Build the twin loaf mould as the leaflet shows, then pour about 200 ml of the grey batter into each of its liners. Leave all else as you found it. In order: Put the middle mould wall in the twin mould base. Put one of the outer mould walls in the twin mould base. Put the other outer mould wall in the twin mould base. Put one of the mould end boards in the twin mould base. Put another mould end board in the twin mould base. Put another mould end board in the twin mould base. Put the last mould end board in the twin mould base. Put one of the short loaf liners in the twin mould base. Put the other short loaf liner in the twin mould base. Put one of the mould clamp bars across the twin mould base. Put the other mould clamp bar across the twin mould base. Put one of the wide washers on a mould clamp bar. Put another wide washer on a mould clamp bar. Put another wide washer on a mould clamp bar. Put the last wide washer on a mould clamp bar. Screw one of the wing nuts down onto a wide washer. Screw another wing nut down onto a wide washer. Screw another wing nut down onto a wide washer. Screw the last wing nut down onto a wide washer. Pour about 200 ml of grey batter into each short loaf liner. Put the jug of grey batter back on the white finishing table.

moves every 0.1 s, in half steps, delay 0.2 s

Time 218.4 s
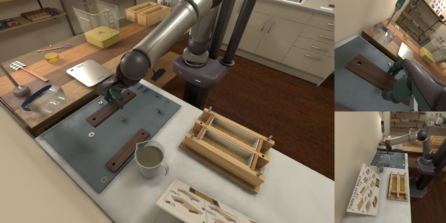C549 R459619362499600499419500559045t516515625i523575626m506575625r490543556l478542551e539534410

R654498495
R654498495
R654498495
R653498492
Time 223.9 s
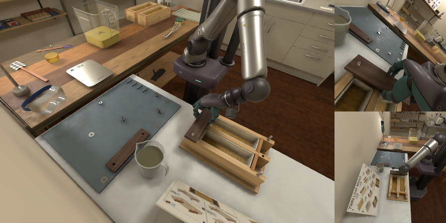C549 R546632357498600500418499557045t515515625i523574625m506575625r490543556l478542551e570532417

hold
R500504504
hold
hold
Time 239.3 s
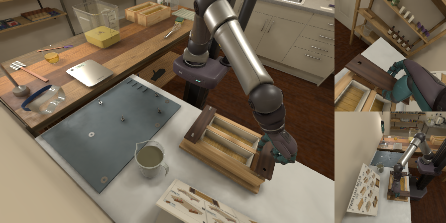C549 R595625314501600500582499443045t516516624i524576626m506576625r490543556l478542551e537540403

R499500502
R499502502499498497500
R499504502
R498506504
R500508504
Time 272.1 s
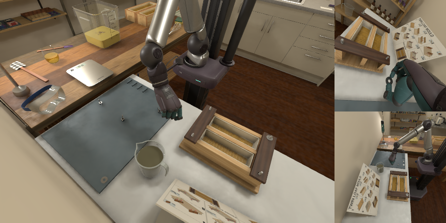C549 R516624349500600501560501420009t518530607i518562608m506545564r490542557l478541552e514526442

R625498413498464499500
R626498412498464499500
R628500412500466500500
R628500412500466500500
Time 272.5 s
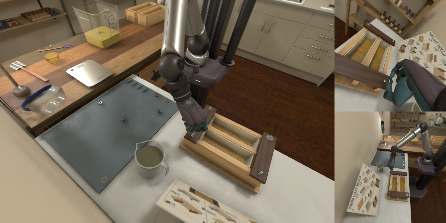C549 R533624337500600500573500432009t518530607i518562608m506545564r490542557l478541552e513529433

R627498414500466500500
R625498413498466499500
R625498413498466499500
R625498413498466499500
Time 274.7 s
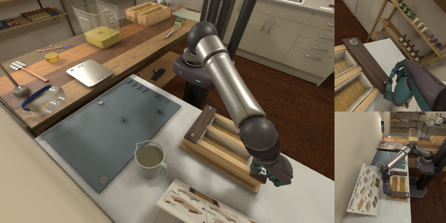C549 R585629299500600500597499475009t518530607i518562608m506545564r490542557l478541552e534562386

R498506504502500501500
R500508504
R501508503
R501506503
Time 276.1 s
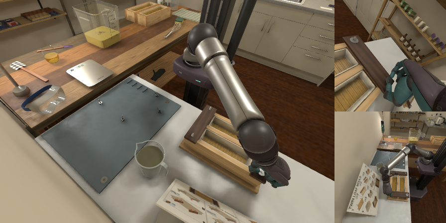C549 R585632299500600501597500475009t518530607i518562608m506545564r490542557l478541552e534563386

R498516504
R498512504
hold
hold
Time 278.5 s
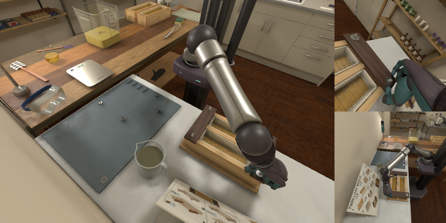C549 R585635299500600501597500475021t517522607i517572608m506543574r490540566l478539559e533564385

R417438533500534500500
R384460545500546500500
R366478550500554500500
R359490552500558500500
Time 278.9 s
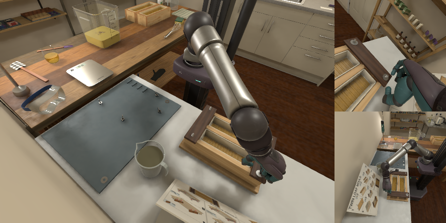C549 R575624303500600500592500462021t517522607i517572608m506543574r490540566l478539559e527553394

R356496550500560500500
R352498542500560500500
R348500536502562501500e480452568
R349498530502562501500
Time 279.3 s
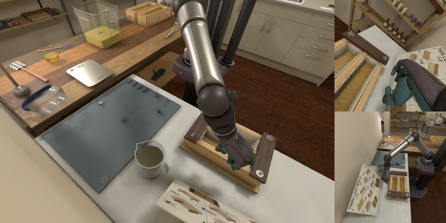C549 R556623309500600500578499438021t517522607i517572608m506543574r490540566l478539559e520544405

R348498526500562500500
R346498520499562502500
R347498514499562502500
R347498508499562502500
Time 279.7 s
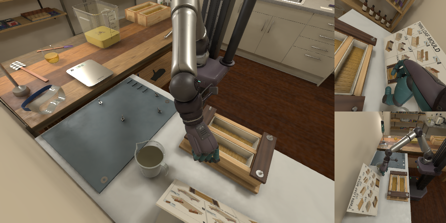C549 R529624314501600500550500413021t517522607i517572608m506543574r490540566l478539559e517536417

R348498500500562500500
R346496494500562500500
R347496488500562500500
R348498484499562502500
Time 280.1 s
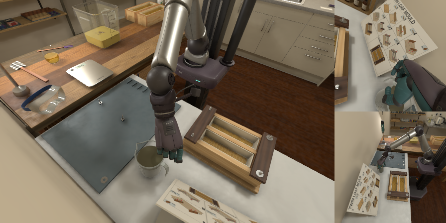C549 R505624314501600500518500402021t517522607i517572608m506543574r490540566l478539559e516535418

R351498479499562502500
R352498471499560502500
R352500464499560502500
R356512461499558502500
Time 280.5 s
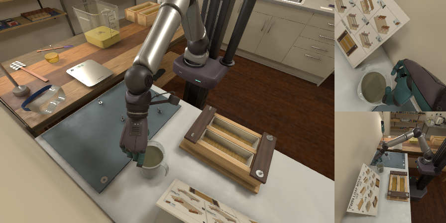C549 R481623310501600500485500401021t517522607i517572608m506543574r490540566l478539559e516539413

R365530461499556502500
R386556466499546502500
R413582475499536502500
R442602484499524502500
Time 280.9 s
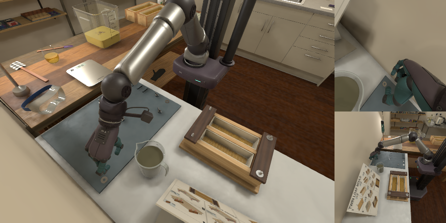C549 R460627304500600500456500410021t517522607i517572608m506543574r490540566l478539559e514550402

R464612492499516502500
R482606497
R492592499
R497560501
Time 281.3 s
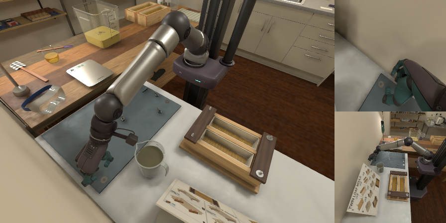C549 R452644301500600500446500416021t517522607i517572608m506543574r490540566l478539559e511561395

R499532502
hold
hold
hold
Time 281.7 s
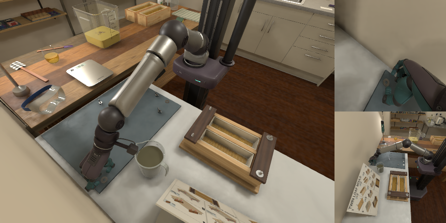C549 R452651301500600500446500416021t517522607i517572608m506543574r490540566l478539559e510564393

hold
R497508503
R494518504
R494526504
R497528503
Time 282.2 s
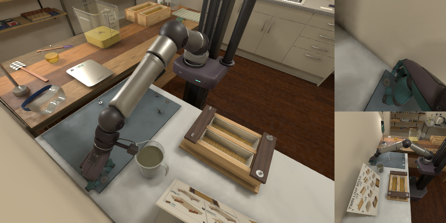C549 R452652301500600500446500416021t517522607i517572608m506543574r490540566l478539559e510565393

R499524502
R499516502
R499510502
hold
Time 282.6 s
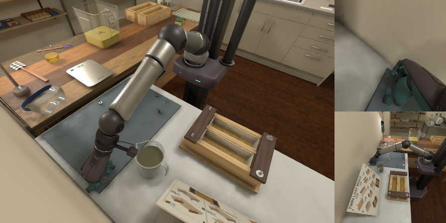C549 R451657301500600500446500416021t517522607i517572608m506543574r490540566l478539559e509568392

Ri499500500
Ri499500500
hold
R500500504
hold
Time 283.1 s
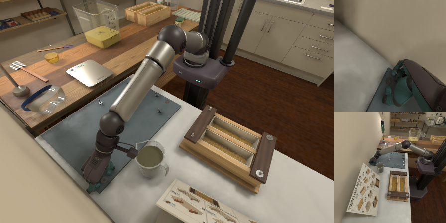C549 R451657301500600500446500416020t517522607i517571607m506543574r490540566l478539559e509568392

Rt500505500i500495500
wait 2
Ri501496501
Rt501502500i501496501
Rt501502500i501495501
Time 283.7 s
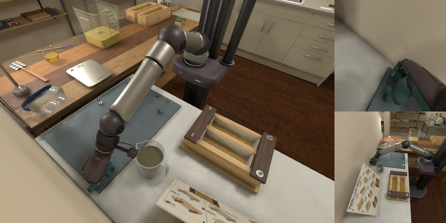C549 R451657301500600500446500416014t517526606i517567607m506543574r490540566l478539559e509568392

Rt500503500i500495500
Rt500503500i500495500
Rt500499500i500499500
Rt500502498i500497498m500500499r500500499l501500499
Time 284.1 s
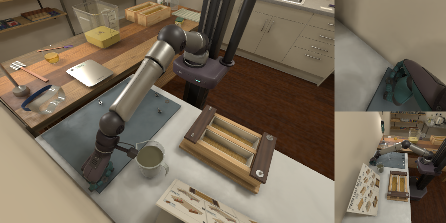C549 R451657301500600500446500416009t517529607i518561608m506543574r490540566l478539559e509568392

Rt500503498m500500497r500500497l501500497
R501496503t501505498i501496498
R499490502t500504498m500500497r500500497l500500497
R499482502m500500497r500500497
R499474502m500500497r500500497l500500498
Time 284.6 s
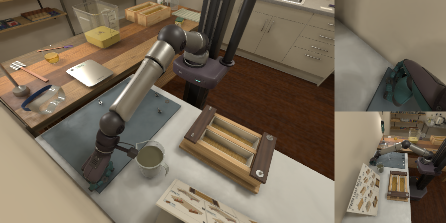C549 R451657301500600500446500416008t518529607i518562608m506543571r490540563l479539556e509568392

R499470502
R501472503m500500497r500501498l500501498
hold
R501488503
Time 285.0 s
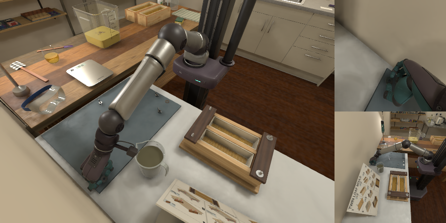C549 R451654301500600500446500416008t518530607i518562608m506543568r491540560l479539554e509566393

Rm500501498r499501498l500501499
hold
hold
R499468502
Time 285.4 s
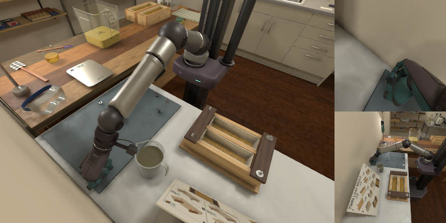C549 R451652301500600500446500416008t518530607i518562608m506544565r490541558l478541552e510565393

R501438503
R508400506498498499500
R521380513500494500500
R543376522500486500500
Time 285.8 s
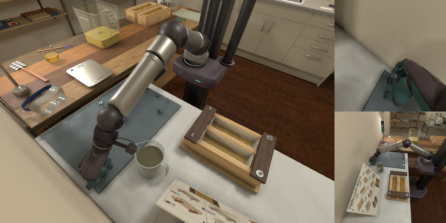C549 R451649301500600500446500416008t518530607i518562608m506545565r490542557l478541552e510564394

R567386532500480500500
R591412542500472500500
R611440551501466498500
R622466555501462498500
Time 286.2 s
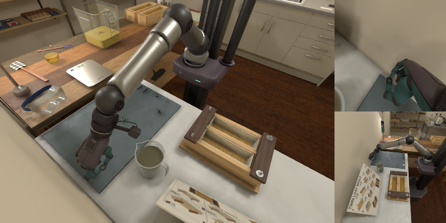C549 R456631303500600500450499413008t518530607i518562608m506545565r490542557l478541552e514552400

R629484558501460498500
R631492559500460500500
R633496560500460500500
R635498561500460500500e527452561
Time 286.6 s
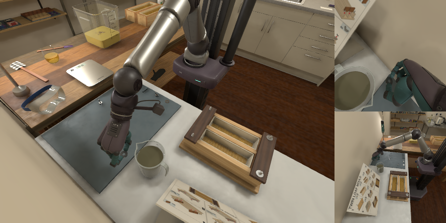C549 R477624312500600500470500405008t518530607i518562608m506545565r490542557l478541552e519537414

R633498560500460500500
R633500560500460500500
R633500560501460498500
R631498561501460498500
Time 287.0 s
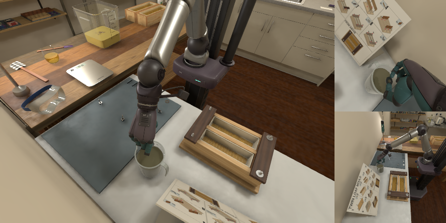C549 R498623321499600499491499400008t518530607i518562608m506545565r490542557l478541552e523529424

R631498561501460498500
R624502556500462500500
R611510551500466500500
R582524538500474500500
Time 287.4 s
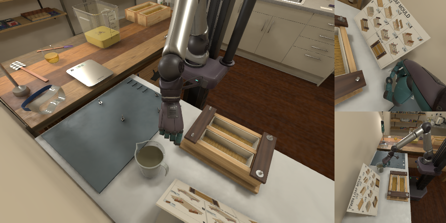C549 R516624329500600499510499401008t518530607i518562608m506545565r490542557l478541552e525526430

R550534525
R524532514501492498500
hold
hold
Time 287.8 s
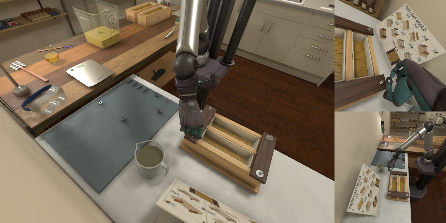C549 R531627335500600499526499403008t518530607i518562608m506545565r490542557l478541552e525525433

hold
hold
hold
R499502502
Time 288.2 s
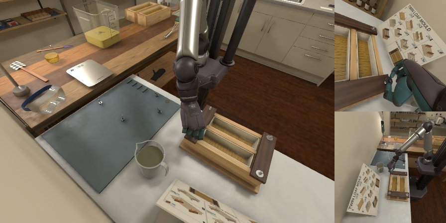C549 R532629336500600500527500404008t518530607i518562608m506545565r490542557l478541552e525525433

R500504500
R500508500
R499508502
R499508502
R500508504
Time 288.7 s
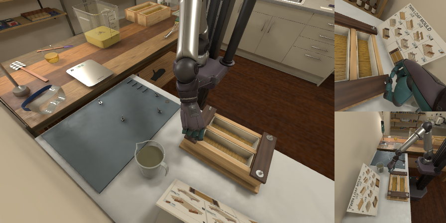C549 R532630335500600500527500404008t518530607i518562608m506545565r490542557l478541552e524525432

R501506503
R501506503
hold
hold
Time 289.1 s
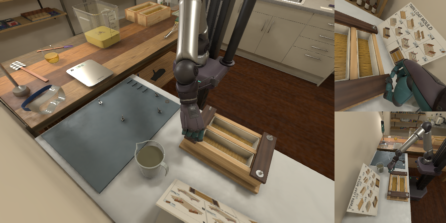C549 R532631336500600500527500404008t518530607i518562608m506545565r490542557l478541552e524526431

hold
R498498504
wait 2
R498504504
R501510503
R501516503t499502498r500501500
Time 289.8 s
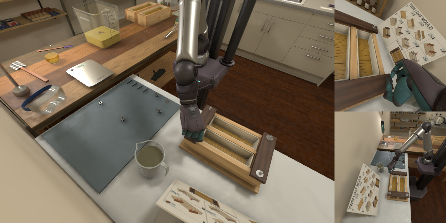C549 R532632336500600500527500404008t518530607i518563608m506545565r490542557l478541552e523526431

R501516503
R498512504
R498506504
hold
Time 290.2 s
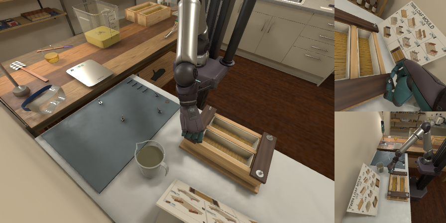C549 R532634335500600500527500404008t518530607i518563608m506545565r490542558l478541552e522527430

hold
hold
Rt499501499i500497499
Rt500500501i500499500
Rt500498500i500502500
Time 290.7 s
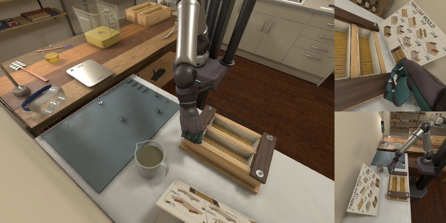C549 R532635336500600500527500404008t518530607i518563608m506545565r490542558l478541552e522527430

Rt500495502i500505500
Rt499492500i499509500m500499502r500500502l500500502
Rt499494499m500499505r500500503
Ri499504499m500499507r500498506l501497503
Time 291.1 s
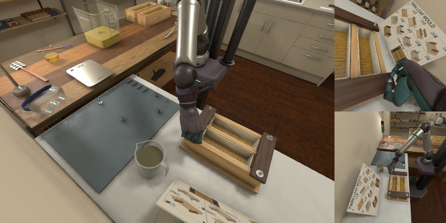C549 R532635336500600500527500404014t517527608i518566608m506545565r490542558l478541552e522527430

Rm500500506l501498503
Rm500500504r500500502l501499503
Rr500500502l500500502
Rm500500501r500500502l500500502
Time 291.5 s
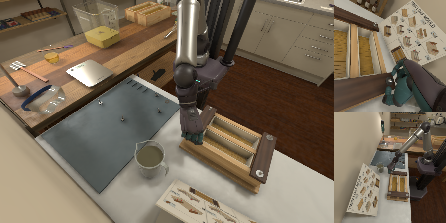C549 R532635336500600500527500404020t516522606i517572607m506543572r490541563l479539556e522527430

Rm500500501
Rl500500502
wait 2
R500468504
R500436506500498500500
R495398517500496500500
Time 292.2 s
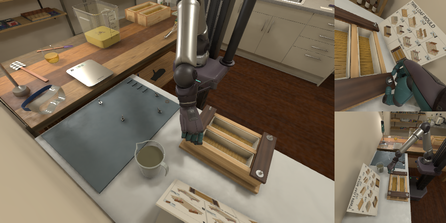C549 R532635336500600500527500404020t516522606i517572607m506543574r490541566l478539560e522527430

R489380532500492500500
R481382561500486500500
R472398588500480500500
R464428613500474500500
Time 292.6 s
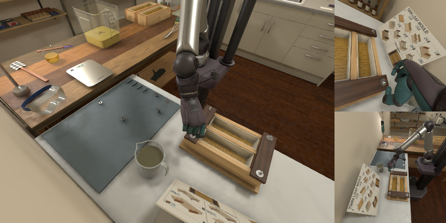C549 R531623337500600500529500404020t516522606i517572607m506543574r490541566l478539560e527523437

R459456628500470500500
R457478638500468500500
R456492642501466498500
R455498644501466498500
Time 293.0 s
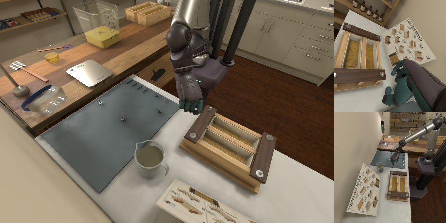C549 R525609355500600499542500409020t516522606i517572607m506543574r490541566l478539560e537517455

R455500644501466498500
R455506644500466500500
R456518642500468500500
R459542628501470498500
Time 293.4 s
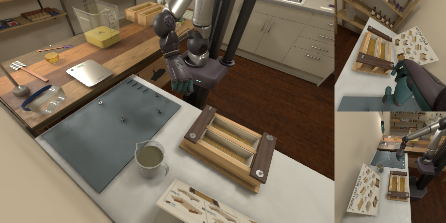C549 R518608377500600499557500418020t516522606i517572607m506543574r490541566l478539560e547516461

R464566613503474499500
R473588586503480499500
R481602561502486501500
R488612538500490500500
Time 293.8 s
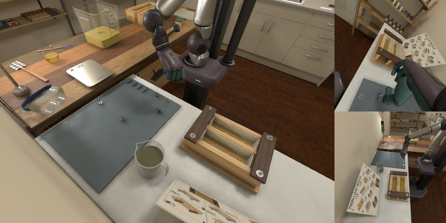C549 R513613394500600499568499427020t516522606i517572607m506543574r490541566l478539560e548516461

R494618524
R497620512
R500618506
R501606503
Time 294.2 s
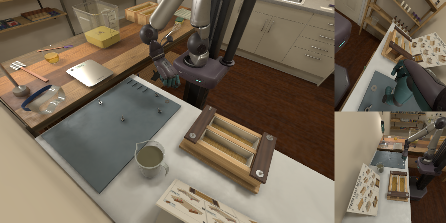C549 R510633402500600499573499432020t516522606i517572607m506543574r490541566l478539560e531518458

R501590503
R503560503
hold
hold
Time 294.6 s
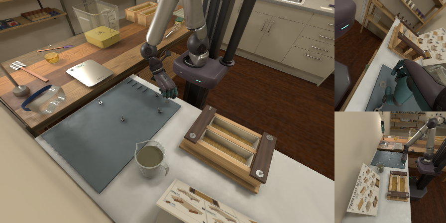C549 R510649402501600500573499432020t516522606i517572607m506543574r490541566l478539560e515523454

hold
hold
hold
hold
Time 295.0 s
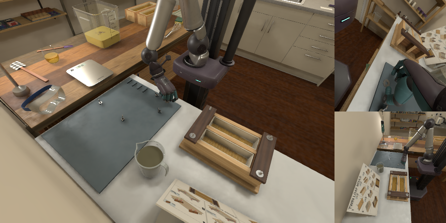C549 R510652402500600499573499432020t516522606i517572607m506543574r490541566l478539560e514524454

hold
R500500500
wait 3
R498508499502500501500t500501500
R496518498t500503500i500498500m500500499l501500499
R496526498m500501500l501500500e474514485
R496528500l501500500e474516485
R499524502t500499500m500500501
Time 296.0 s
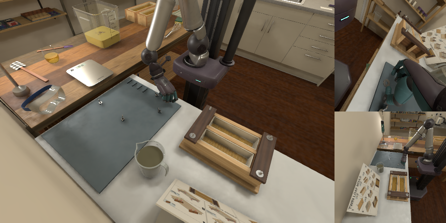C549 R510653402500600500573500432018t516524606i517571607m506543574r490541565l479539559e511525453

R499520502t500501500i500498500m500500499l500500499
Rt500499500i500500501m500499500l500501500
Rt501500500
Ri500501500m500500501l500500501
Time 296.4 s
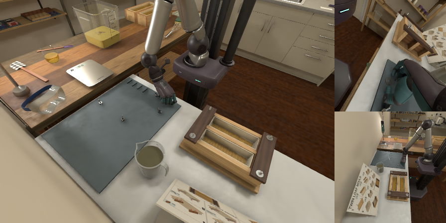C549 R509657402500600500573500432017t516524606i517569607m506544574r490541565l479539559e509527451

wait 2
Rt500505500i500496501
hold
Ri500496501
Rt500502500i500496501
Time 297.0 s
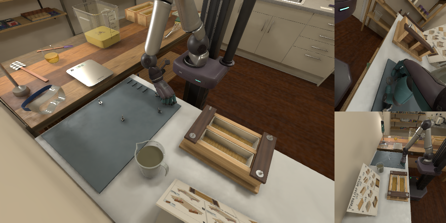C549 R509658402500600500573500432016t517525606i517568607m506544575r490541566l479539560e508527451

Ri500496500
Rt500497500i501495500
Rt500499500i500499500
Rt500503498i500499499m500500498r500500499l500500498
